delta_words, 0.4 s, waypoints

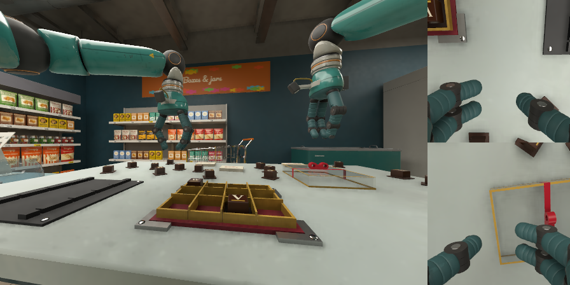R 276 -26 354, -1 100 1, 21 -1 98, 32, tips 0 -25 145, 12 24 146, -12 24 146. L -119 6 412, 1 100 -3, -98 1 21, 33, tips 0 26 145, 12 -24 147, -12 -24 147. Base. Head 20 0. Camera 110, 0 0 100, 100 0 0

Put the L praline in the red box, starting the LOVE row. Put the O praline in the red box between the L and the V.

R right 0 open 1t500500500i500499500m500499500 L right 0 close 1t500500500i500500500m500500500 B523557484
